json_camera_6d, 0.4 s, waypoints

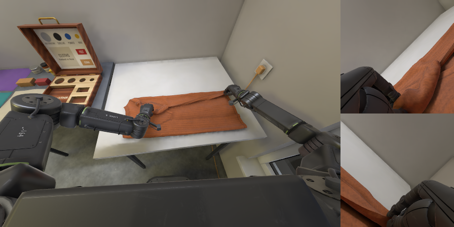R 363 -129 738, -5 16 99, -12 -98 15, 0, tips 13 37 105, 20 47 107, 2 45 105, -11 43 103, -24 44 92. L -105 -9 655, 3 16 99, -6 99 -15, 1, tips 12 -32 105, 17 -45 106, 3 -45 105, -11 -43 103, -25 -45 93. Base. Head -3 56. Camera 1353, 0 -55 -83
{"right": {"position": [0.363, -0.129, 0.738], "rotation": [-0.992, 0.109, -0.069, -0.118, -0.981, 0.152], "gripper": 0.000, "thumb": [0.013, 0.037, 0.105], "index": [0.020, 0.047, 0.107], "middle": [0.002, 0.045, 0.105], "ring": [-0.011, 0.043, 0.103], "little": [-0.024, 0.044, 0.092]}, "left": {"position": [-0.105, -0.009, 0.655], "rotation": [0.998, 0.057, -0.038, -0.063, 0.986, -0.154], "gripper": 0.001, "thumb": [0.012, -0.032, 0.105], "index": [0.017, -0.045, 0.106], "middle": [0.003, -0.045, 0.105], "ring": [-0.011, -0.043, 0.103], "little": [-0.025, -0.045, 0.093]}, "base": [0.000, 0.000, 0.000], "head": [-0.052, 0.980]}

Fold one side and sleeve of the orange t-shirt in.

{"right": {"position": [0.364, -0.123, 0.735], "rotation": [-0.992, 0.111, -0.065, -0.123, -0.968, 0.218], "gripper": 0.041, "thumb": [0.013, 0.014, 0.104], "index": [0.017, 0.065, 0.105], "middle": [0.003, 0.064, 0.105], "ring": [-0.011, 0.064, 0.102], "little": [-0.023, 0.065, 0.092]}, "left": {"position": [-0.102, -0.004, 0.652], "rotation": [0.998, 0.055, -0.041, -0.063, 0.973, -0.223], "gripper": 0.037, "thumb": [0.013, -0.015, 0.105], "index": [0.017, -0.063, 0.105], "middle": [0.003, -0.063, 0.105], "ring": [-0.011, -0.064, 0.102], "little": [-0.024, -0.065, 0.092]}, "base": [0.000, 0.000, 0.000], "head": [-0.052, 0.980]}
